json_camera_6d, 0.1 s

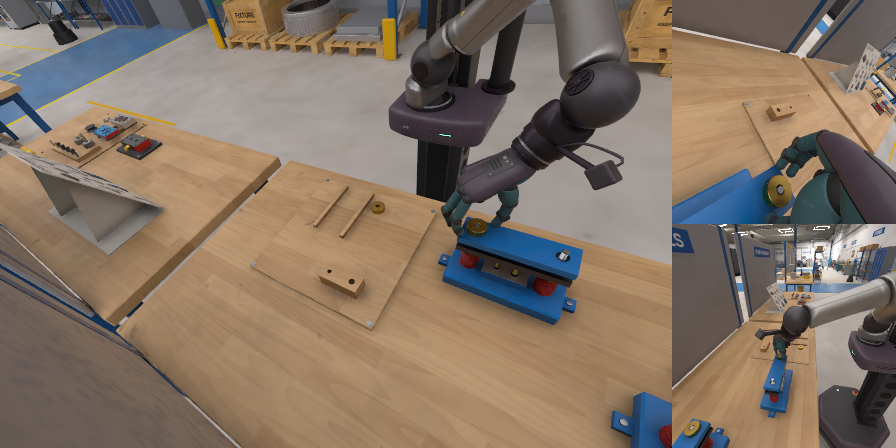R 246 1 543, 17 65 74, -99 10 13, 47, tips 13 15 124, 24 77 125, 6 77 125, -10 40 62, -22 40 56. Base. Camera 575, -17 -66 -73
{"arm": {"position": [0.246, 0.001, 0.543], "rotation": [-0.010, 0.749, -0.662, -0.986, 0.104, 0.132], "gripper": 0.047, "thumb": [0.013, 0.015, 0.124], "index": [0.024, 0.077, 0.125], "middle": [0.006, 0.077, 0.125], "ring": [-0.010, 0.040, 0.062], "little": [-0.022, 0.040, 0.056]}, "base": [0.000, 0.000, 0.000]}

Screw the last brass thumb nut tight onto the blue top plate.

{"arm": {"position": [0.246, -0.001, 0.542], "rotation": [-0.009, 0.749, -0.662, -0.986, 0.105, 0.131], "gripper": 0.046, "thumb": [0.014, 0.016, 0.124], "index": [0.024, 0.077, 0.125], "middle": [0.005, 0.078, 0.125], "ring": [-0.010, 0.040, 0.064], "little": [-0.022, 0.040, 0.057]}, "base": [0.000, 0.000, 0.000]}
